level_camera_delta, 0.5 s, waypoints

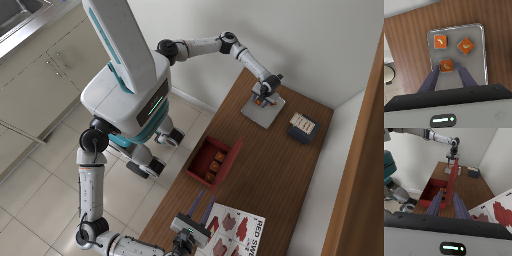R 94 807 51, 47 42 78, 86 -3 -50, 36. L 433 977 585, 15 97 19, 79 0 -61, 57. Base. Camera 1785, 4 92 39, 100 -4 0

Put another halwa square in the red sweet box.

R500500500 L500501500500500500494 B500500500
